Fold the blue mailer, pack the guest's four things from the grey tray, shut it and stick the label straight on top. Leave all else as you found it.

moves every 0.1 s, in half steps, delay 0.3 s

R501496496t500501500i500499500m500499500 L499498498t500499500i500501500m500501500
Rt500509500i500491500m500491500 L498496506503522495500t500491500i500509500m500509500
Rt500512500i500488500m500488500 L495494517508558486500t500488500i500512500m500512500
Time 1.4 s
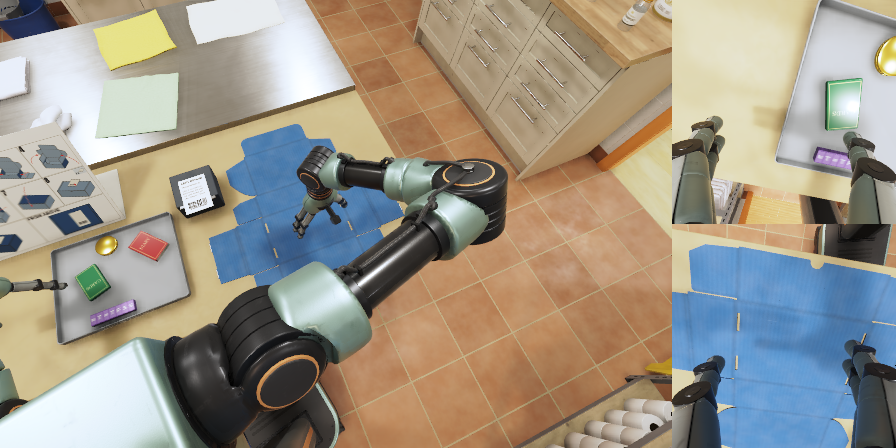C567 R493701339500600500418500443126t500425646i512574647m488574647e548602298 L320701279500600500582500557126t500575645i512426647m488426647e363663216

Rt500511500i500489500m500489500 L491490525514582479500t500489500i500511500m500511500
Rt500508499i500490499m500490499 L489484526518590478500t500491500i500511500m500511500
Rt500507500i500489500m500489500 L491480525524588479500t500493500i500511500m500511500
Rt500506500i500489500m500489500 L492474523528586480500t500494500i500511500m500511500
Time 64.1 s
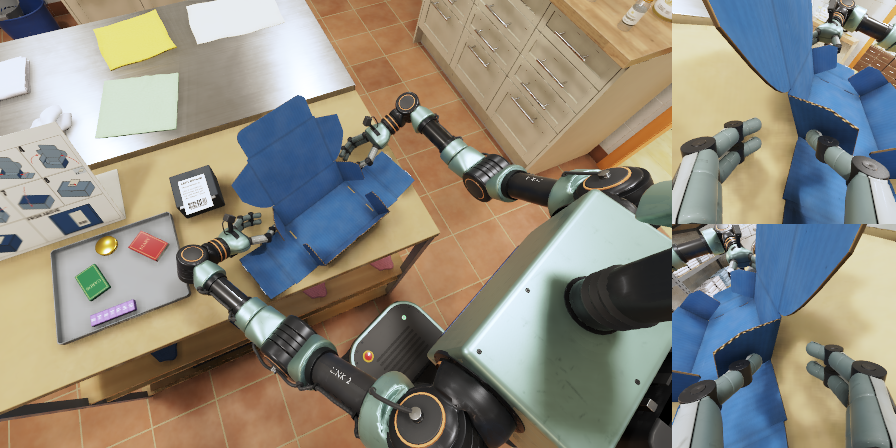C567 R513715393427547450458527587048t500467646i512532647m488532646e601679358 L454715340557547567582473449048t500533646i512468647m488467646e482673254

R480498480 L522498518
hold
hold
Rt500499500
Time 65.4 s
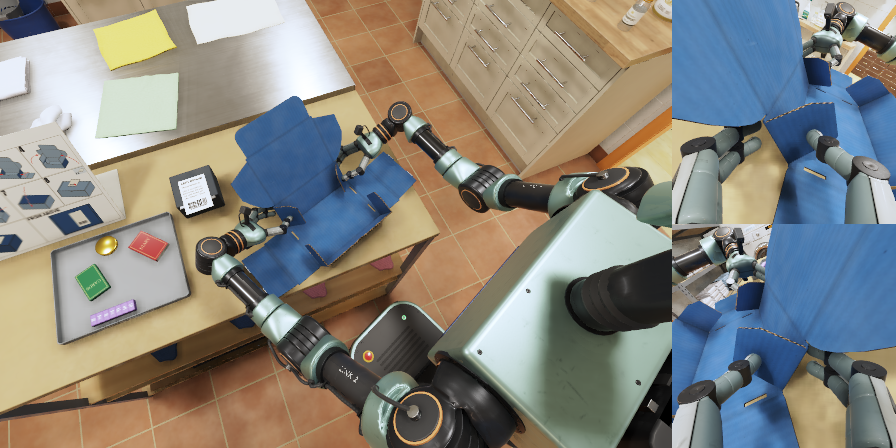C567 R506714385426545449457527586049t500466645i512532647m488532646e599683352 L462714346558545568581473449049t500534646i512468647m488467646e489678254

R496498482i500499500m500493501 L519496505t500495500i500501500
R490498485498500499500t500506498i500495498m500497499 L516498508t500494497i500505498m500503499
R489500487t500512495i500490496m500493497 L514502510t500486493i500512495m500508496
R488502489500500500500t500506497i500492498m500497498 L510502509t500480490i500519493m500514494
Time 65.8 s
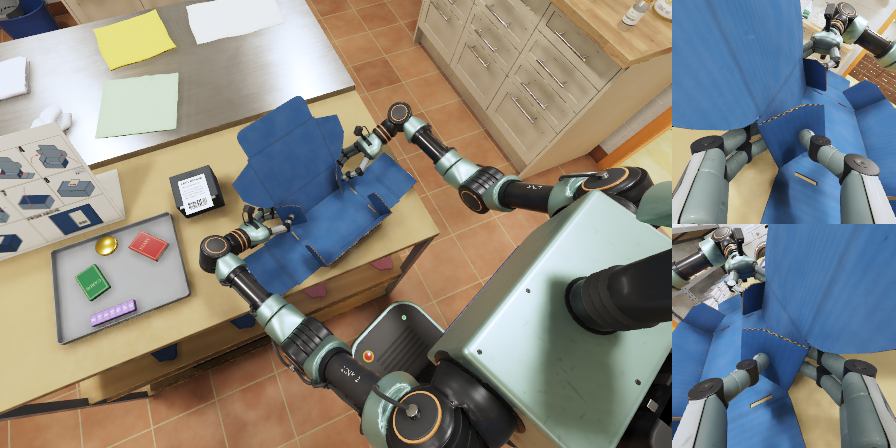C567 R507714383428545448458531585030t500476646i512523647m488523646e599683351 L466714346559545567581468450030t500524646i512476647m488477646e491680254

R492502492t500509497i500489498m500492498 L507500506t500484493i500516494m500512495
Rt500506499i500492499m500494499 L505498503t500487495i500516495m500513496
Rt500507499i500492499m500493499 Lt500494500i500510498m500508499
Rt500507498i500492498m500494499 L502498499t500500503i500505501m500503501
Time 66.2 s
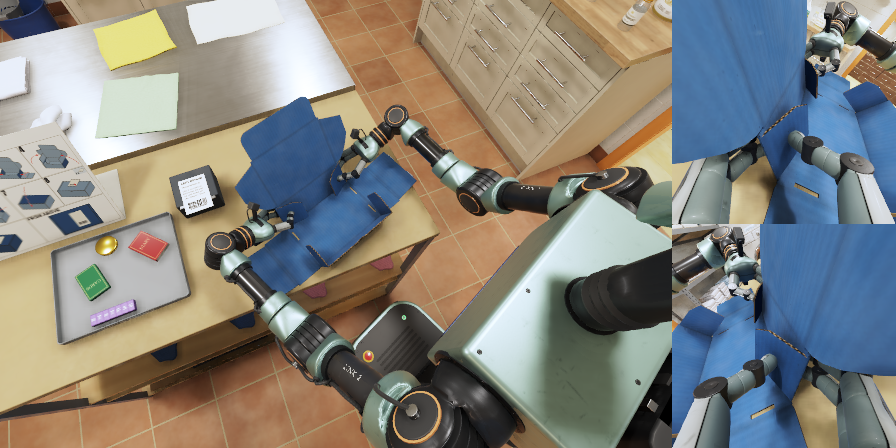C567 R504714381428545448458532585016t500485642i512518645m488518645e597684350 L468714348559545567581468450006t500510639i512486643m488487642e492680256

Rt500505499i500494499 Li500504500
Rt500501501i500497500m500498500 Lt500501502i500502500m500501500
R501498496501500502500t500503500i500496500m500497500 Lt500500501m500502500
R506500491510500509500t500508497i500492497m500493498 L503498497501500502500t500499500i500501500m500501500
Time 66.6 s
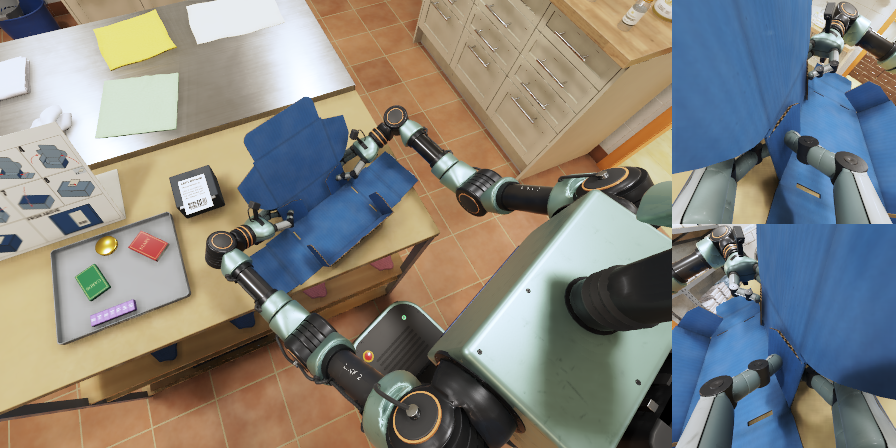C567 R504714381428545448458532585004t500490642i512512644m488512644e597684350 L468714349559545567581468450003t500509641i512488644m488489644e493680256

R512502487517500515500t500510495i500490496m500491496 L505498495505500503500t500500499i500499500m500499500
R509502490513500512500t500511495i500489495m500490496 L506498493505500505500t500501499i500498500m500498500
R501504496i500487495m500490496 L506498493505500505500t500503500i500497500m500496500
Rt500513494i500485494m500489495 L503498495505500505500t500504500i500496500m500496500
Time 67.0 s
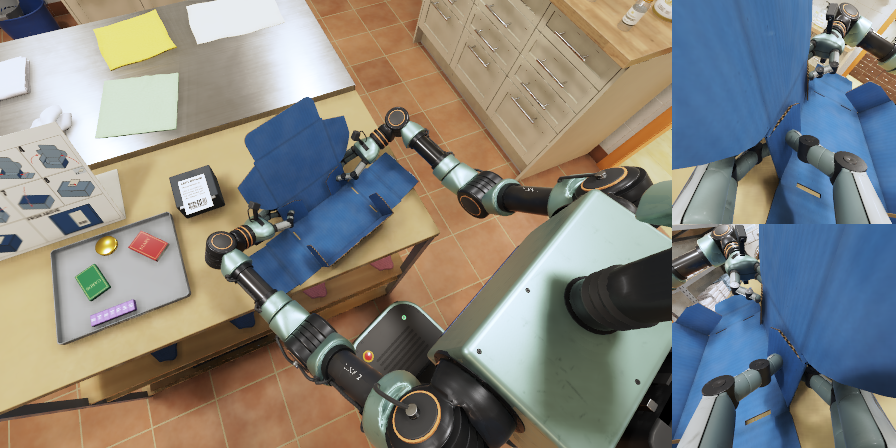C567 R505715380426545450457526586003t500491642i512512645m488510644e598685349 L468714348559545567581469450005t500510642i512488645m488489644e493680256

Rt500514494m500489495 L502500494505500503500t500517503i500485501m500485501
R498504499t500515493i500484493m500488495 L503498495505500503500t500530502i500476500m500476501
Ri500483493 L503498495505500503500t500533502i500477501m500480502
Rt500516492i500482492m500487494 L503496495505500503500t500528500i500487500
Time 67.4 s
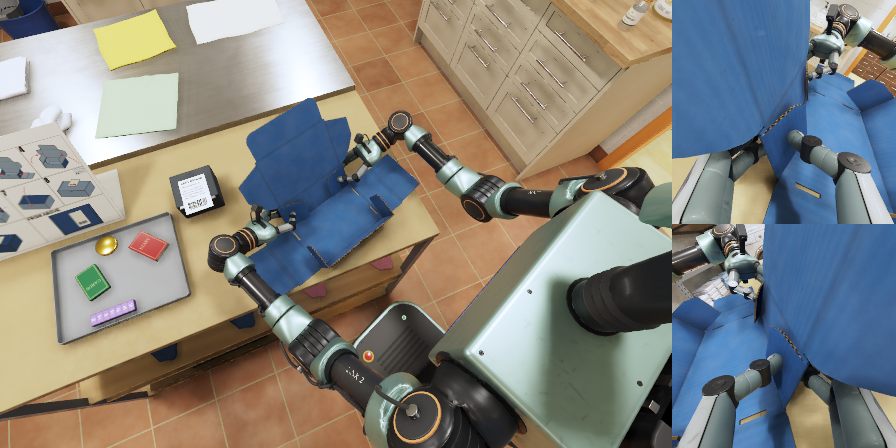C567 R505715380424544451456521587002t500491642i512512645m488509644e600686347 L469714347557545569582474449013t500513642i512483645m488484645e494682254

R501502496502500501500 L504498493505500503500t500513500i500496501
R502502492510500509500 L498496491t500497501i500501500
R507500489519500515500 L493496488t500490501m500499500
R509500488522500518500 L491496487
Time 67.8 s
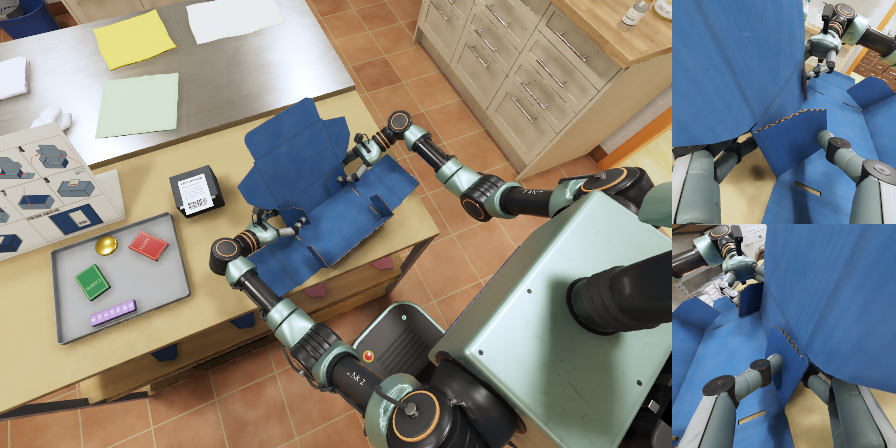C567 R505715380424544451456521587002t500491642i512512646m488508644e600686347 L470714347556544570582478448069t500548645i512461646m488463647e495684252

R509502488522500520500 L490496485t500493500
R509504490522500520500 L480496480499500502500
R509506490524500521500 L470496471t500498500
R509506490524500521500 L458498464498500501500
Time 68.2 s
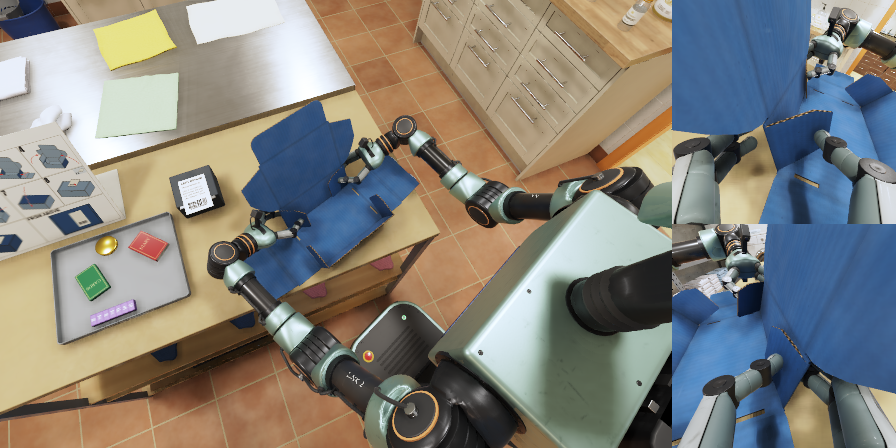C567 R506714379420541457455505589002t500491642i512512646m488508644e604689344 L468714344556543571583479448062t500541645i512462646m488463647e495684250

R509508488524500519500 L451500458495500503500
R509508490522502518500 L458498454499504504500t500501500
R506510491520502518500t500515493i500481491m500486493 L481498447505510505500
R506510493513500512500 L525492445515518506500
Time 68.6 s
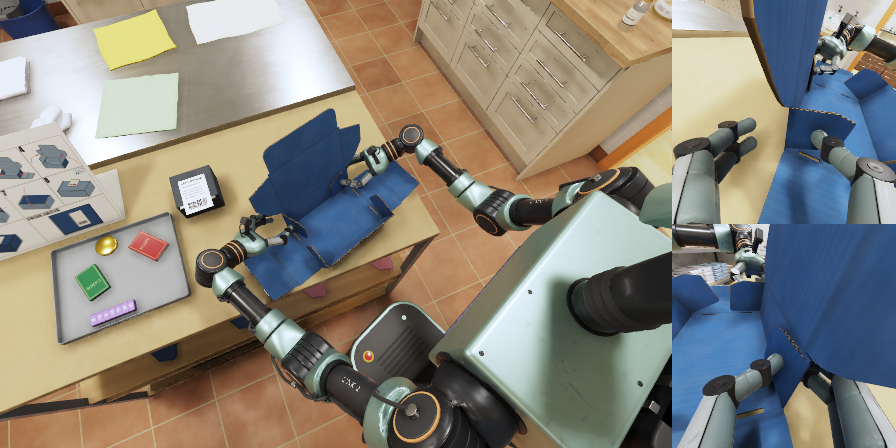C567 R508714377414535462455484588002t500491642i512512646m488508644e610692340 L461713338555545570583479448059t500539645i512462646m488462647e491683247

L566488445525526507500
L589486443530530506500
R500508500 L586486448528528505500
L556492467518520503500
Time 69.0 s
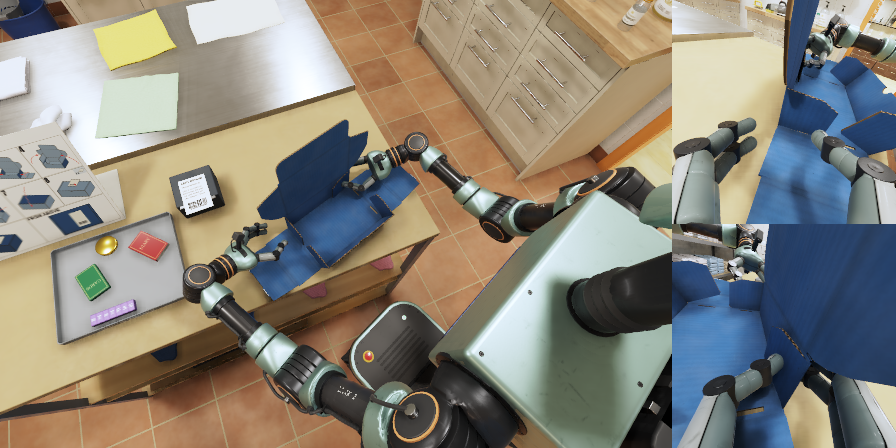C567 R509714375410529466458470586002t500491642i512513646m488508644e614694336 L461713327560543568578486439060t500539645i512462646m488462647e488683241

L522496487
hold
hold
Rt500514494
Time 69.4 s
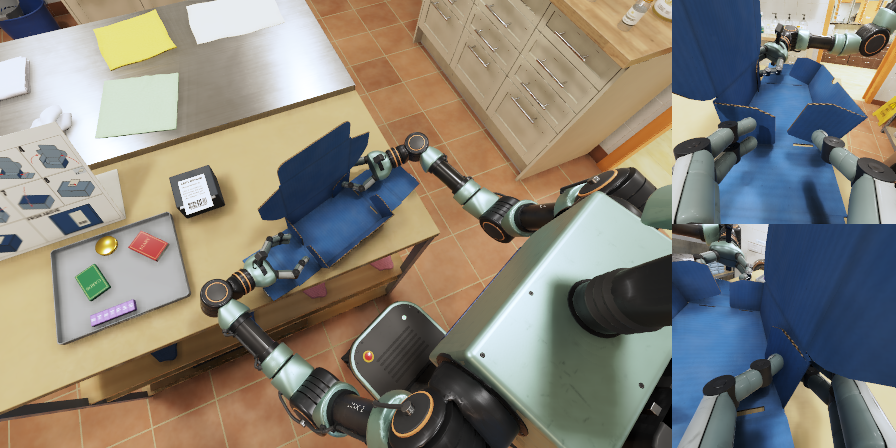C567 R509714375410529466458470586002t500491642i512512646m488508644e614694336 L476710318569535563567500426060t500539645i512462646m488462647e496689230

hold
L500500500
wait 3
Ri500480491m500485492 Lt500503501i500496501m500496501
Lt500520501i500480501m500480501
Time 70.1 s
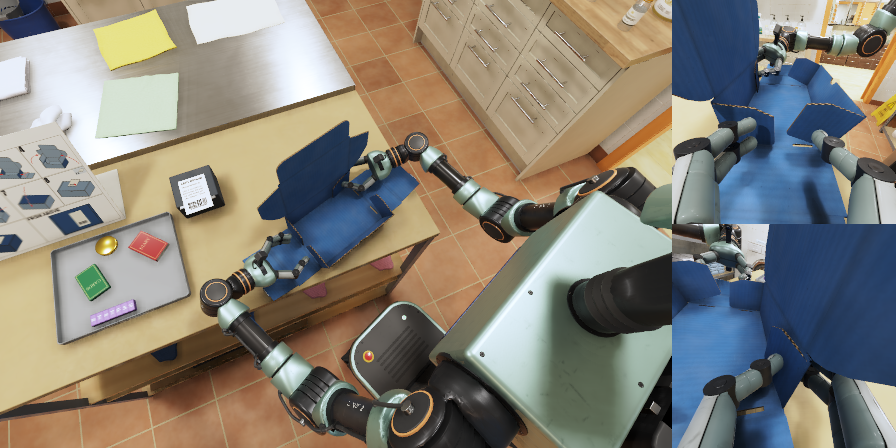C567 R509714375411529466458470586002t500491643i512513646m488508644e614694336 L475710318570534563567500426060t500539645i512462646m488462647e496689231

Lt500542495i500457495m500457495
Lt500554484i500451488m500447486
Lt500545479i500455482m500457483
Lm500472484
Lt500511491i500485490
hold
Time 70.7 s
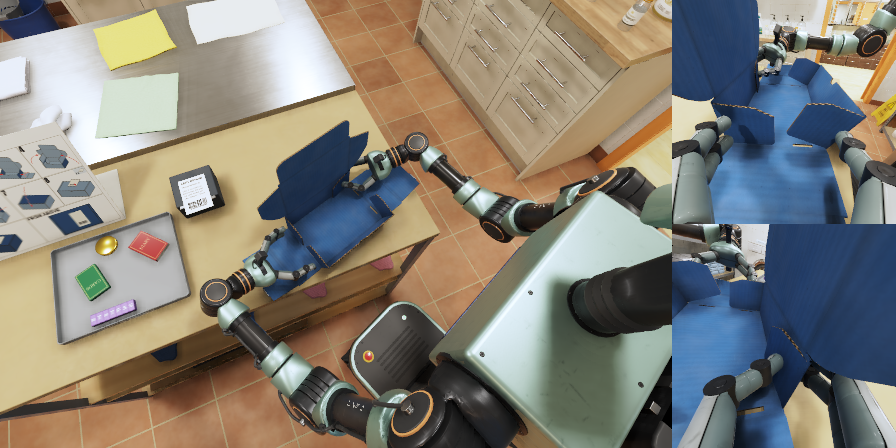C567 R509714375411529466458470586002t500491643i512513646m488508644e614694336 L475710318570534563567500426126t500576643i512426645m488426645e496689231

Rt500513494
L500500500t500502497
L513506512
L532512527502502501500
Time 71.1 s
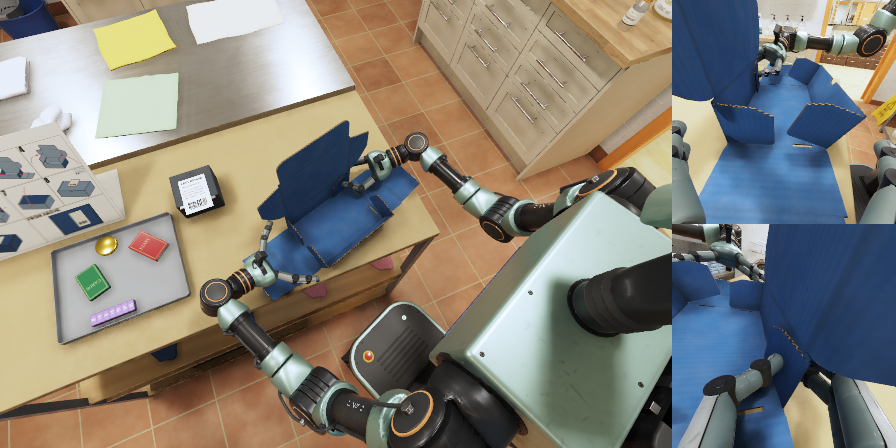C567 R509714375411529466458470586002t500491643i512513646m488508644e614694336 L475710318570534563567500426126t500600628i512399630m488399629e496689231

L544516536
L546518539500502500500
L532512527
Rt500513495i500480490m500484491
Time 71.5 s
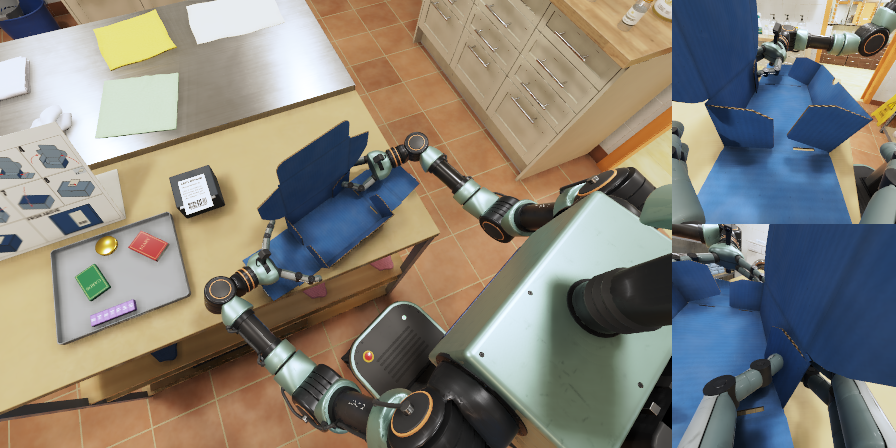C567 R509714375411529466458470586002t500491643i512512646m488508644e614694336 L478712321570534563567500425126t500602626i512398629m488398629e498690233

hold
hold
L499500502t500499502m500501501
L499500504t500490509m500511507
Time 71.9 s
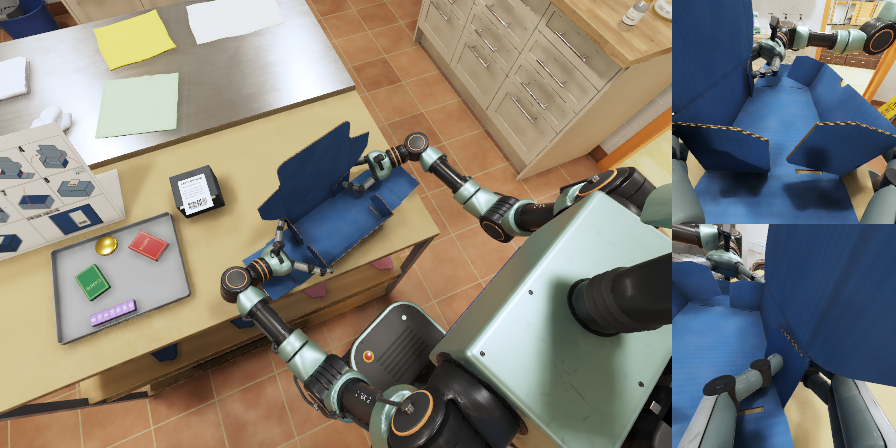C567 R509714375411529466458470586002t500491643i512512646m488508644e614694336 L485714327570534562566500425126t500602626i512397628m488398629e502692237

L497498505t500494506m500513508
L497498505t500501498m500512507
L497498505t500496502i500503503m500498499
L497500505t500487508i500509507m500502502
